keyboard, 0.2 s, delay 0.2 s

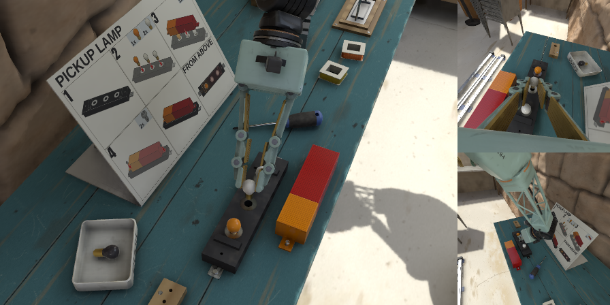R 43 714 578, -18 71 -68, -97 0 26, 24. Camera 801, 0 75 67, 100 0 0

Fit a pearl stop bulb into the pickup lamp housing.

> f11 e1 x4
